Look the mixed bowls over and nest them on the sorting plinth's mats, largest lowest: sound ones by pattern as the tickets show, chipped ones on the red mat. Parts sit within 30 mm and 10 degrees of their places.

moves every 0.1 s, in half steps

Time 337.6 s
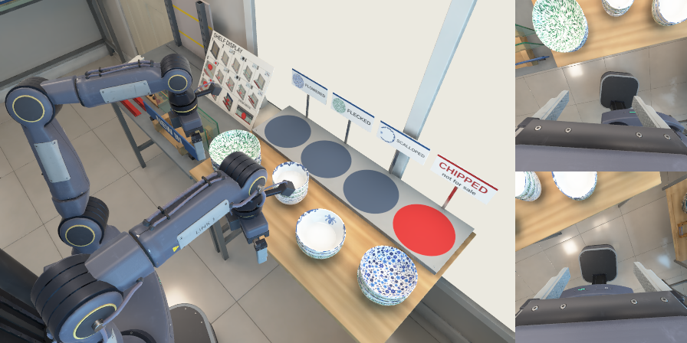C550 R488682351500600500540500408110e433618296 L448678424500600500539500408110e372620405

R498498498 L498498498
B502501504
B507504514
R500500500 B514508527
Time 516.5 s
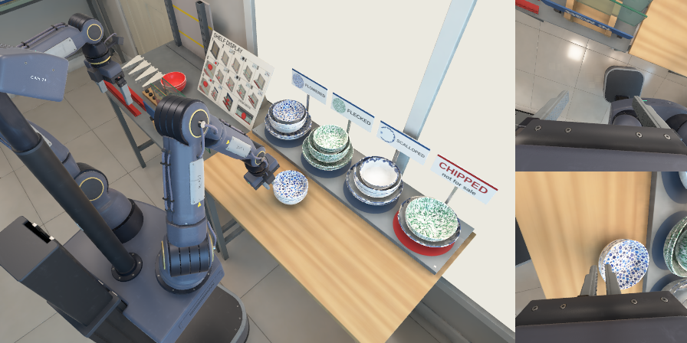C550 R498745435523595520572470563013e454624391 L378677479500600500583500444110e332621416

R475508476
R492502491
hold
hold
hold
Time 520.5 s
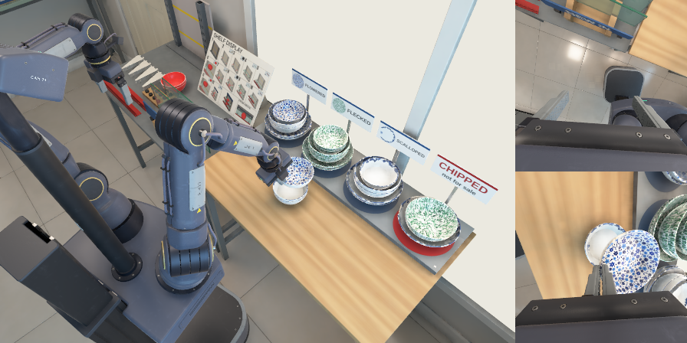C550 R512733432524595520572468562004e458621383 L378677479500600500583500444110e332621416

R586450468502508500500e531494470
R597468462502508500500e542502484
R603478461500510500500
R603486463500510498500
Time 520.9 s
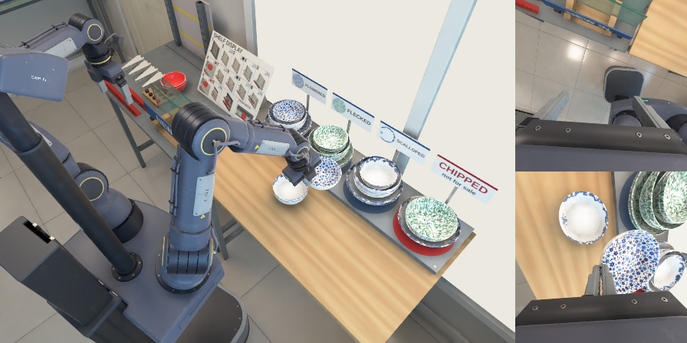C550 R533727424524595519576469557004e466621379 L379677479500600500583500444110e332621416

R603490463502510498500
R603492461502512498500
R603492461502512498500
R607494462500512498500e554532519
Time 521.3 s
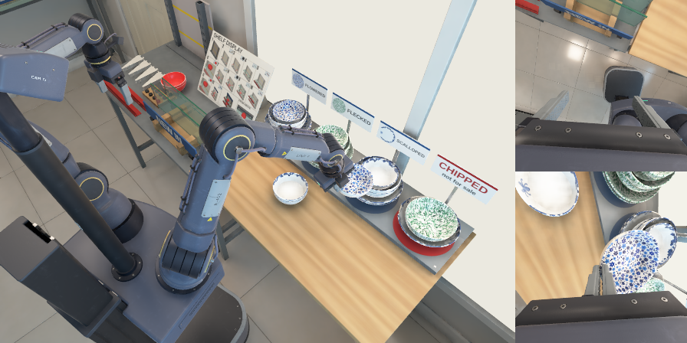C550 R556726416526595517581469550004e479626379 L379677479500600500583500444110e332621416

R603494463500512498500e555536521
R603492463502514498500e558538516
R605490463502514498500
R603492463502512498500
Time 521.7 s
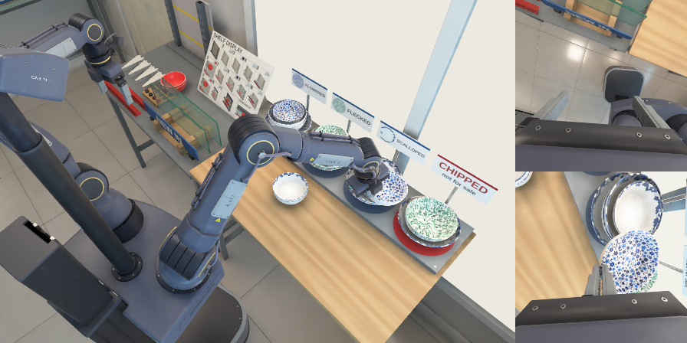C550 R579725408528595514585469542004e491634383 L379677479500600500583500444110e332621416

R605496463502510498500
R603500463500510498500
R603512463500510498500
R599526464502510498500
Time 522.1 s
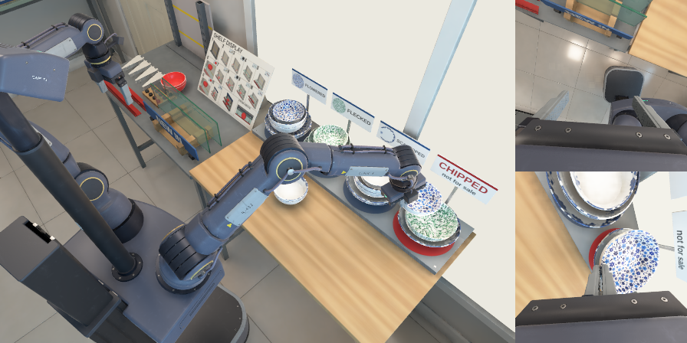C550 R601727400528595511588470536004e507649382 L379677479500600500583500444110e332621416

R584546468
R567562476501504496500
R542568484499504496500
R519564494
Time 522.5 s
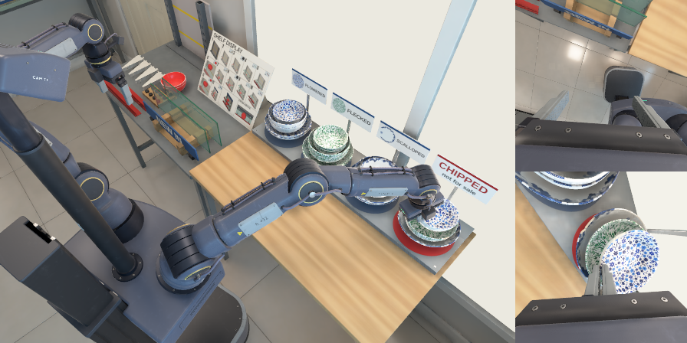C550 R614741395529595510589469533004e520667379 L379677479500600500583500444110e332621416

R506548501e512534510
R500530502
R498514500
R498506500500500500510
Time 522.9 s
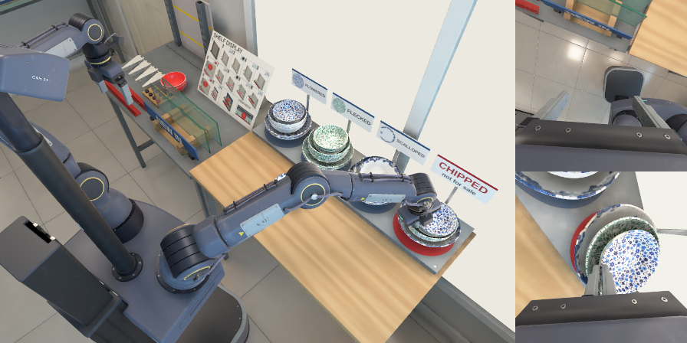C550 R614748396529595511589469533004e521672381 L379677479500600500583500444110e332621416

R498502500500500500509
hold
R498496498
hold
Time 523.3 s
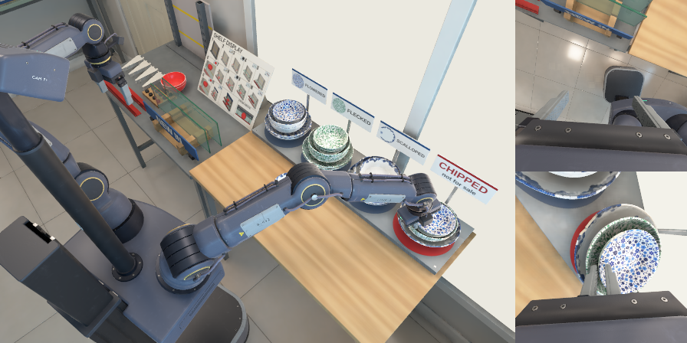C550 R614748396529595510589469533013e522672381 L379677479500600500583500444110e332621416

hold
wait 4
R496498501
hold
hold
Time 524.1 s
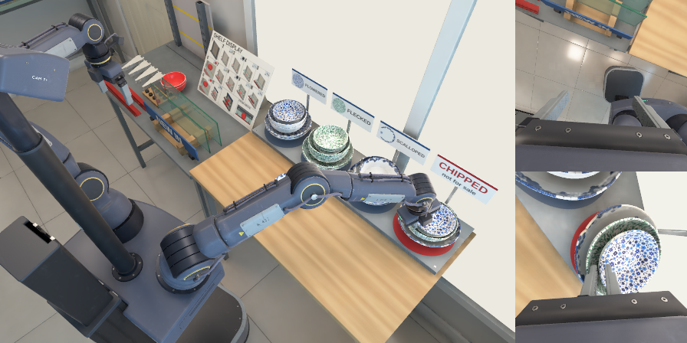C550 R614748396529595511589469533013e522672381 L379677479500600500583500444110e332621416

hold
R491482497
R481466497
R453466509500498500500
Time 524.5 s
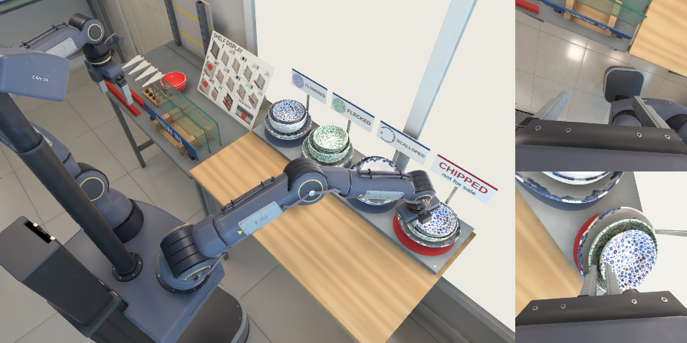C550 R612744396530595511589469533013e520668381 L379677479500600500583500444110e332621416

R420478521500496500500
R399488528500494500500
R394496530500492500500
R390504532500490502500e438434515
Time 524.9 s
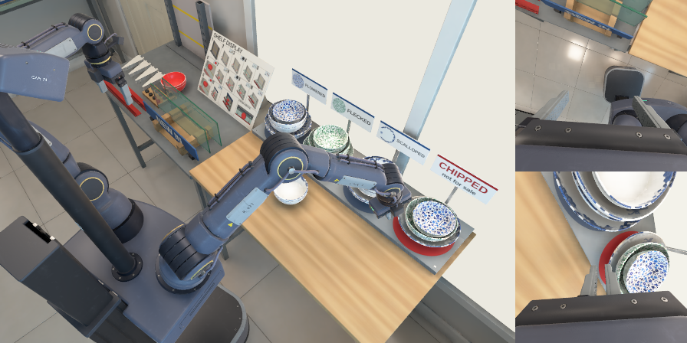C550 R591742402529595513587468538013e508650384 L379677479500600500583500444110e332621416

R390506532498490502500
R394506530498490502500
R392506530498490502500
R392506532500490502500
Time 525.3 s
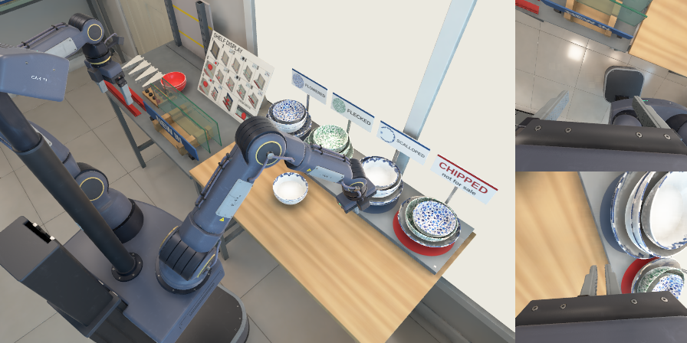C550 R568744409527595514584469544013e495638386 L379677479500600500583500444110e332621416

R394506532500490500500e446466506
R392506532500488500500e445470510
R394506532498488502500
R394506532498490502500
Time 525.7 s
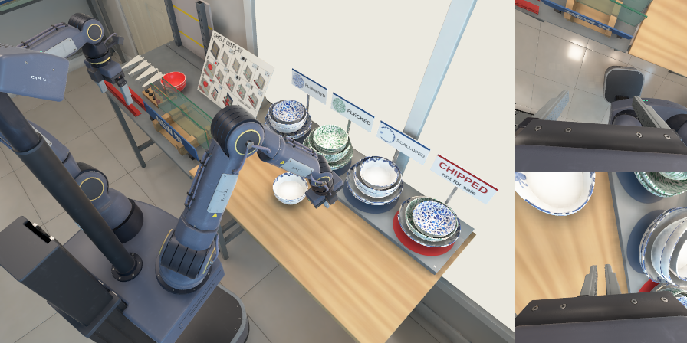C550 R545745417526595516580470551013e483631387 L379677479500600500583500444110e332621416

R394506532500490502500
R396506531500488502500
R394506532500488502500
R394506532500490500500
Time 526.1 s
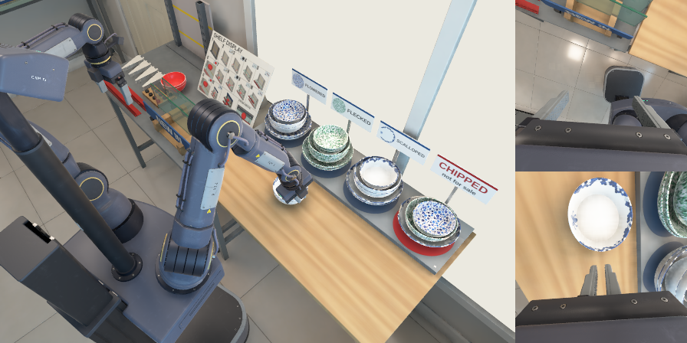C550 R522747424524595518576470558013e472627388 L379677479500600500583500444110e332621416

R394506532500492500500
R396506531498492502500e427496523
R398506529498492502500
R415504524500494500500
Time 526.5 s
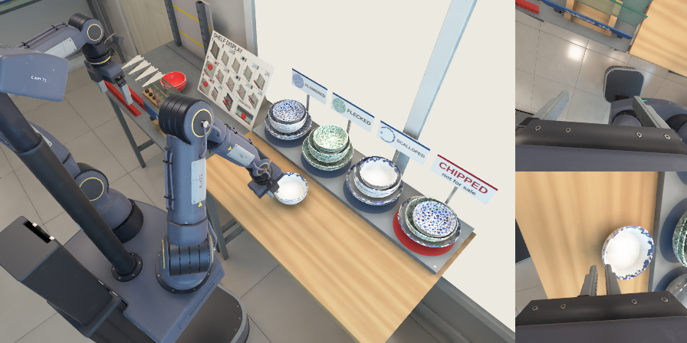C550 R500748431523596519573471562013e457626393 L378677479500600500583500444110e332621416

R440502517500496500500
R469502508
hold
hold
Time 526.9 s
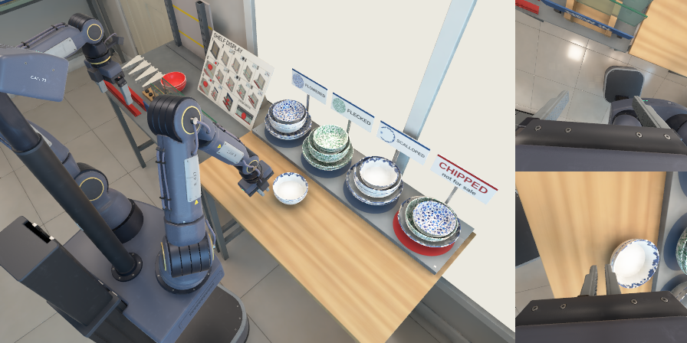C550 R494749433522596519572471563013e450626394 L378677479500600500583500444110e332621416

hold
hold
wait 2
R502500498
hold
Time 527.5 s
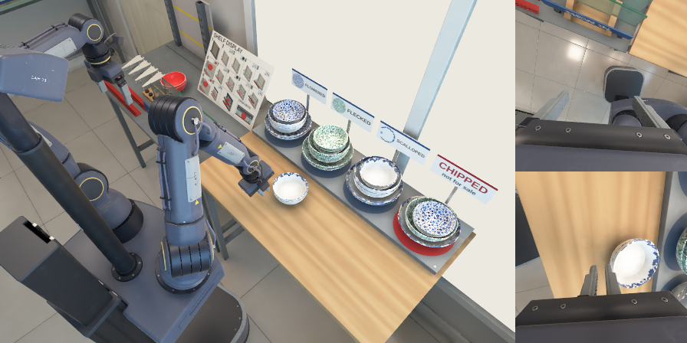C550 R495749432522596519572471563013e451626394 L378677479500600500583500444110e332621416

hold
hold
R518498497
R534500498
R546510498
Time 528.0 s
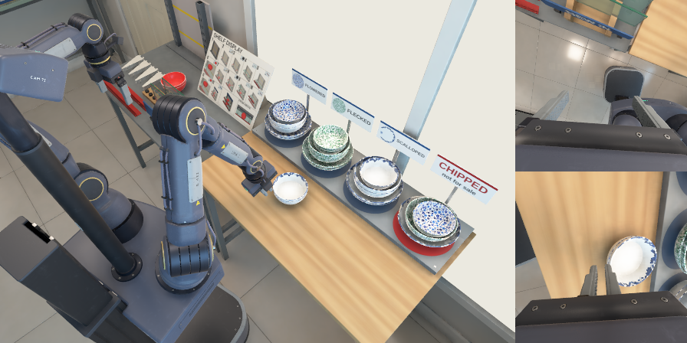C550 R498749433522596519572471563013e454626394 L378677479500600500583500444110e332621416

R547522500502498500500
R533528502
R519532505
R509528504
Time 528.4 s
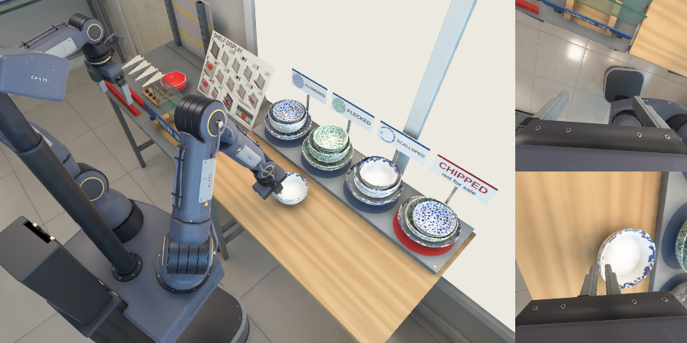C550 R506755433522596520571470563013e464630398 L379677479500600500583500444110e332621416

R504518501
R502510500
R500504500
R500502500
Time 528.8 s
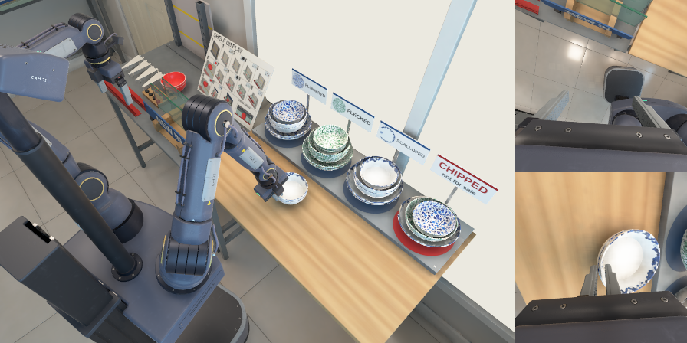C550 R506758434522595520571470563013e466632399 L378677479500600500583500444110e332621416

hold
R502498498500500500487
hold
R500498498
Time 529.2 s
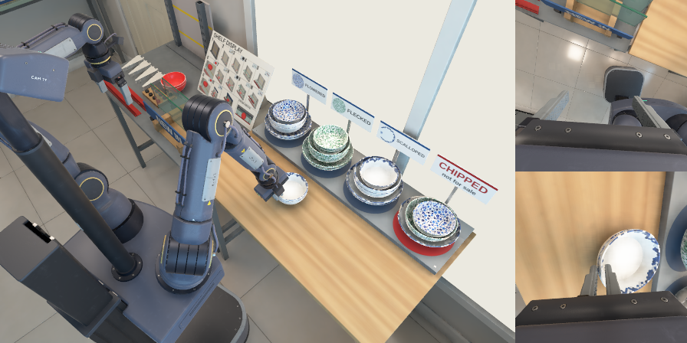C550 R506758434522596520571470563013e467632400 L378677479500600500583500444110e332621416

hold
hold
hold
R500494498
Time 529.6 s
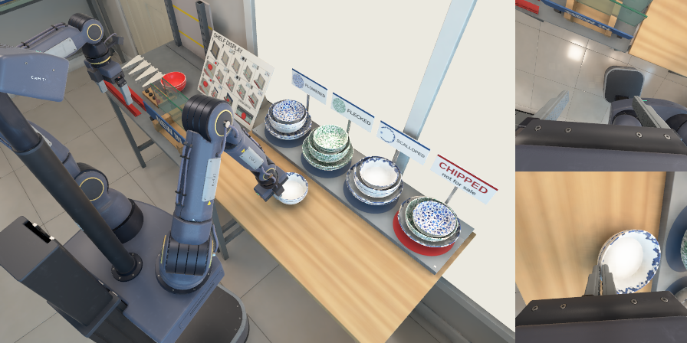C550 R506758434522596520571470563004e466632400 L378677479500600500583500444110e332621416

R500484498504502497500
R500470498
R500454498504500497500
R500448498
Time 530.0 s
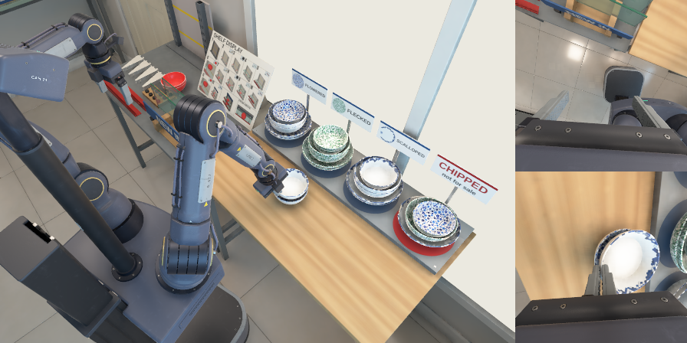C550 R506751434523595521571468562004e463629396 L378677479500600500583500444110e332621416

R500452498
R500466498e474488489
hold
hold
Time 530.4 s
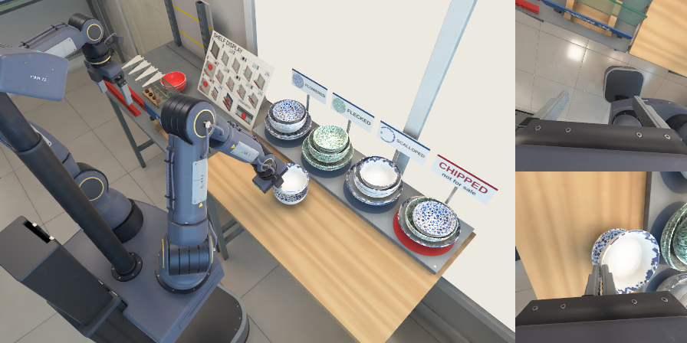C550 R506746434523595521571468562004e458626393 L378677479500600500583500444110e332621416

R502498498
R502496498502500498500
hold
hold
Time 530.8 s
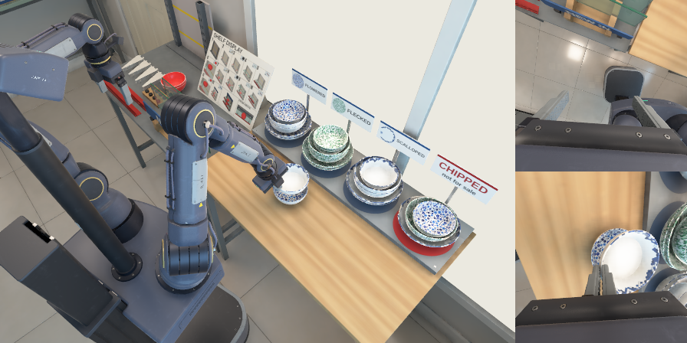C550 R506745434524595522571468562004e458626392 L378677479500600500583500444110e332621416

R508478499
R520458498
R549446499
R577446498
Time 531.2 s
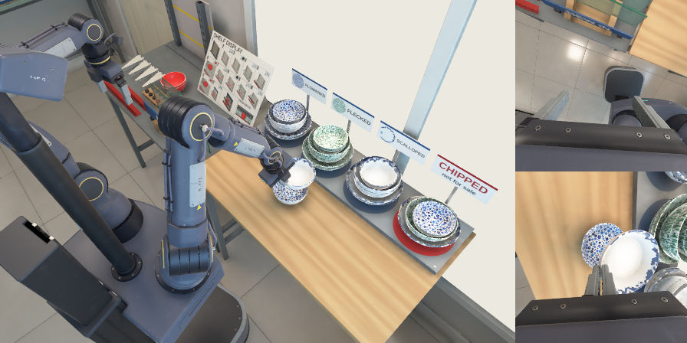C550 R514737434524595522571468562004e458624389 L378677479500600500583500444110e332621416

R597454499
R608460499
R607468497e554518506
R609472496
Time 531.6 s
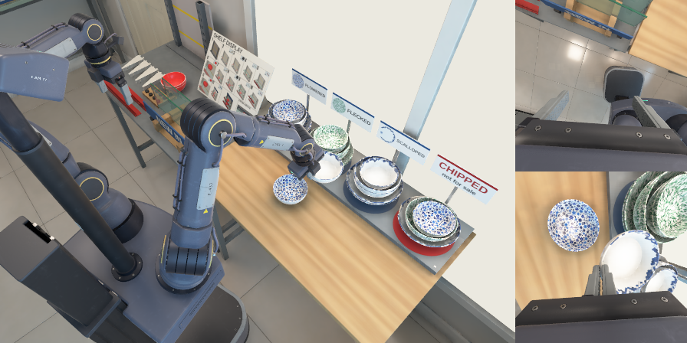C550 R537729434524595521571468563004e469625387 L379677479500600500583500444110e332621416

R609474498500500498500
R608476499
R609480498
R609486498
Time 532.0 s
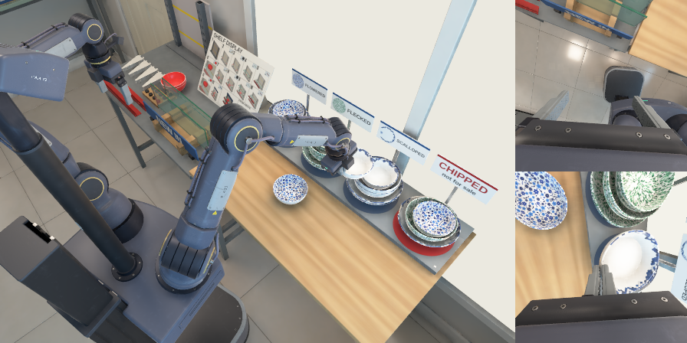C550 R558726434523595521571469563003e482633390 L379677479500600500583500444110e332621416

R608500499e567558522
R601514498e567566524
R573534499
R544548498
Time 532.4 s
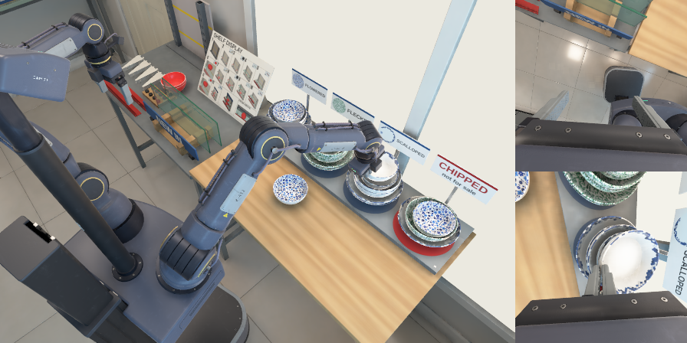C550 R580731433523595521571469563003e497646394 L379677479500600500583500444110e332621416

R518544499
R504530499
R498516500
R498506500500500500510
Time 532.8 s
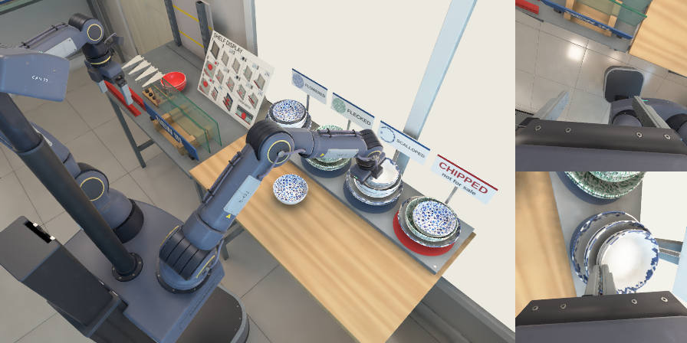C550 R581738433524595521571468563004e500650395 L379677479500600500583500444110e332621416

R498500500500500500509
hold
hold
R498500498
